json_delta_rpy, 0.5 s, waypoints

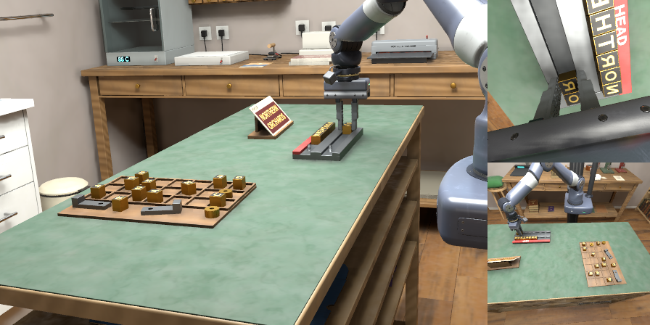R 492 -423 898, 0 0 -100, 100 9 0, 25. Base. Camera 13 1096 1243, 45 -86 -26, -89 -45 -6

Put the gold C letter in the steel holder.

{"arm": {"position": {"x": -0.6, "y": -0.6, "z": 9.2}, "rotation": {"roll": 0.0, "pitch": -0.1, "yaw": -0.5}, "grip": 0.30}, "base": {"forward": -0.1, "left": 0.1, "turn_left": 0.0}}
